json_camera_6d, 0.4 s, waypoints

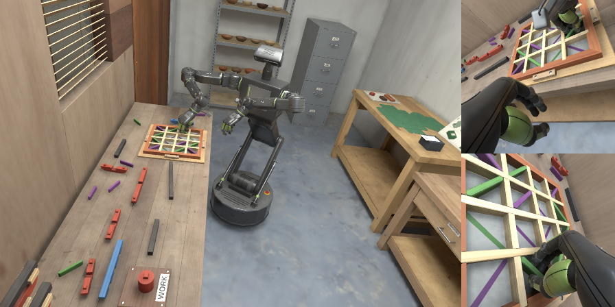R -297 -141 1885, -31 71 63, -63 35 -69, 6, tips 14 35 124, 24 57 125, 6 56 125, -10 42 57, -22 41 52. L -19 -130 1826, -14 83 55, 88 -15 45, 16, tips 15 -32 125, 24 -63 126, 6 -63 125, -10 -40 66, -21 -39 60. Base. Camera 984, 14 -83 -54
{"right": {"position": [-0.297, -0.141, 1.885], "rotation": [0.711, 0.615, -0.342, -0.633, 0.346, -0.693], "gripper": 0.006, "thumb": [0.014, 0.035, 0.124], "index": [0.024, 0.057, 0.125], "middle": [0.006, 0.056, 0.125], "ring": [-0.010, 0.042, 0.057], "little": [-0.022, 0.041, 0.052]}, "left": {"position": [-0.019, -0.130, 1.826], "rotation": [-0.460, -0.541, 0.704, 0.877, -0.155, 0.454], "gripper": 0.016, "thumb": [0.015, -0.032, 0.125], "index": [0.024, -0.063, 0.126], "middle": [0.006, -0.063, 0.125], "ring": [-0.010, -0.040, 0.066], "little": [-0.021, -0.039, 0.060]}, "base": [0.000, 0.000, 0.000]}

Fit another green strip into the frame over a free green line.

{"right": {"position": [-0.297, -0.140, 1.887], "rotation": [0.711, 0.616, -0.340, -0.633, 0.348, -0.692], "gripper": 0.018, "thumb": [0.014, 0.029, 0.125], "index": [0.024, 0.063, 0.125], "middle": [0.006, 0.062, 0.126], "ring": [-0.011, 0.042, 0.057], "little": [-0.021, 0.041, 0.052]}, "left": {"position": [-0.020, -0.130, 1.826], "rotation": [-0.460, -0.541, 0.704, 0.877, -0.155, 0.454], "gripper": 0.017, "thumb": [0.015, -0.032, 0.125], "index": [0.024, -0.063, 0.126], "middle": [0.006, -0.063, 0.125], "ring": [-0.010, -0.040, 0.066], "little": [-0.021, -0.039, 0.060]}, "base": [0.000, 0.000, 0.000]}
